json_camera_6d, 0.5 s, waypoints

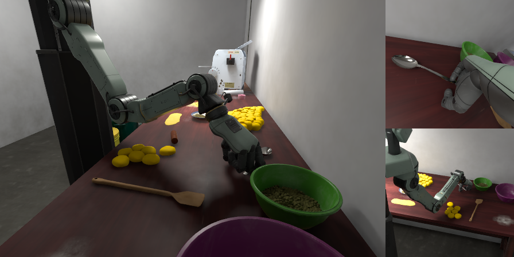R 140 117 593, 8 90 44, 65 28 -70, 15, tips 22 33 129, 23 81 131, 8 52 89, -13 48 80. Camera 316, -1 -94 -34
{"arm": {"position": [0.140, 0.117, 0.593], "rotation": [0.754, -0.343, 0.560, 0.651, 0.282, -0.705], "gripper": 0.015, "thumb": [0.022, 0.033, 0.129], "index": [0.023, 0.081, 0.131], "middle": [0.008, 0.052, 0.089], "ring": [-0.013, 0.048, 0.080]}}

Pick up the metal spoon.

{"arm": {"position": [0.169, 0.112, 0.599], "rotation": [0.750, -0.344, 0.566, 0.658, 0.289, -0.696], "gripper": 0.015, "thumb": [0.022, 0.032, 0.129], "index": [0.022, 0.081, 0.131], "middle": [0.008, 0.052, 0.090], "ring": [-0.013, 0.048, 0.079]}}
